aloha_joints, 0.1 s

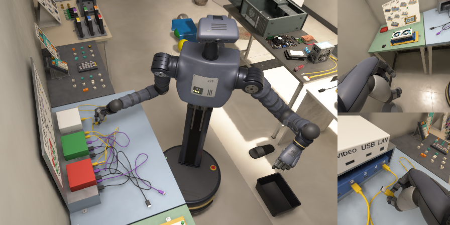R joints -29 3 48 114 -13 -74 94, 153 -600 56, 28 -20 -94, -58 -81 -1, 2, tips 16 35 124, 16 59 126, 7 45 63, -10 43 56, -22 42 51. L joints -11 45 40 121 81 -97 -14, 366 400 292, -8 -18 -98, -90 43 0, 16, tips 15 -25 124, 15 -70 125, 6 -43 74, -10 -40 66, -21 -39 60. Torso joints 819. Base. Camera 1197 -2 1423, -67 -10 -74, -21 98 5
[-0.185, 0.787, 0.698, 2.110, 1.413, -1.691, -0.238, 0.17, 0.015, -0.025, 0.124, 0.015, -0.070, 0.125, 0.006, -0.043, 0.074, -0.010, -0.040, 0.066, -0.021, -0.039, 0.060, -0.508, 0.050, 0.845, 1.985, -0.223, -1.300, 1.646, 0.02, 0.016, 0.035, 0.124, 0.016, 0.059, 0.126, 0.007, 0.045, 0.063, -0.010, 0.043, 0.056, -0.022, 0.042, 0.051, 0.819, 0.000, 0.000, 0.000]

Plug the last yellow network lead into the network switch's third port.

[-0.184, 0.789, 0.698, 2.110, 1.413, -1.691, -0.236, 0.17, 0.015, -0.025, 0.124, 0.015, -0.069, 0.125, 0.006, -0.043, 0.074, -0.010, -0.040, 0.065, -0.021, -0.039, 0.060, -0.492, 0.061, 0.834, 1.974, -0.245, -1.323, 1.670, 0.00, 0.017, 0.052, 0.119, 0.019, 0.040, 0.120, 0.007, 0.045, 0.063, -0.010, 0.044, 0.055, -0.021, 0.042, 0.051, 0.819, 0.000, 0.000, 0.001]
